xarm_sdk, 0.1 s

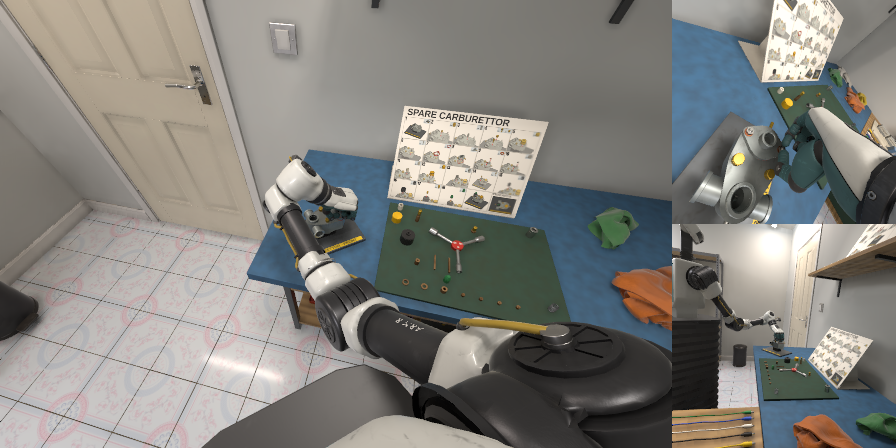R 541 -285 98, 0 -5 -100, -6 -100 5, 0, tips 16 35 106, 19 55 108, 7 44 70, -10 41 62, -22 40 57. Base. Head -26 49. Camera 68 -37 694, 58 -28 -76, -43 -90 0
arm.set_servo_cartesian([540.8, -284.9, 97.8, 177.1, -0.2, -3.5])
arm.set_gripper_position(0)
arm.move_thumb(16.5, 35.0, 105.9)
arm.move_index(18.6, 55.4, 108.1)
arm.move_middle(6.7, 43.7, 70.2)
arm.move_ring(-10.3, 41.1, 62.2)
arm.move_little(-21.6, 39.7, 56.5)
base.move(0.0, 0.0, 0.0)
head.move(-25.7, 48.8)

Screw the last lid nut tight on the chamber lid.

arm.set_servo_cartesian([540.3, -283.6, 97.0, 177.3, 0.4, -15.9])
arm.move_thumb(19.3, 42.8, 102.1)
arm.move_index(20.6, 45.9, 102.6)
arm.move_middle(6.7, 43.6, 70.0)
arm.move_ring(-10.4, 41.2, 61.6)
arm.move_little(-21.2, 39.6, 56.4)
head.move(-25.6, 48.7)
